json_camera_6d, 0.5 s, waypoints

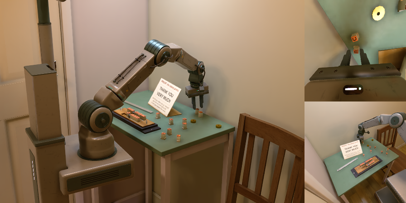R 238 24 2263, 10 86 49, -95 22 -21, 28. Base. Camera 843, 0 -94 -34
{"arm": {"position": [0.238, 0.024, 2.263], "rotation": [0.290, 0.451, -0.844, -0.952, 0.224, -0.207], "gripper": 0.028}, "base": [0.000, 0.000, 0.000]}

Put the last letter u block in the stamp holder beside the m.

{"arm": {"position": [0.237, 0.044, 2.270], "rotation": [0.294, 0.450, -0.843, -0.951, 0.226, -0.210], "gripper": 0.028}, "base": [0.000, 0.000, 0.000]}
